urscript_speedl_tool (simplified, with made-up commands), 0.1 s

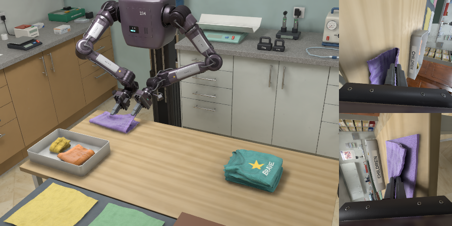R -361 952 1787, -46 43 -78, 22 90 37, 3. L -237 919 1709, -53 53 -66, -33 -85 -41, 3. Base. Camera 985, -2 47 88, 100 5 0

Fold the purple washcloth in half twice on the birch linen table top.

right: speedl(in_tool([-0.002, -0.004, -0.028, 0.07, -0.07, -0.02]), a=5)
right: rq_move(247)
left: speedl(in_tool([-0.007, -0.029, -0.009, -0.21, 0.08, -0.03]), a=5)
left: rq_move(247)
set_base([0.000, 0.000, 0.00])
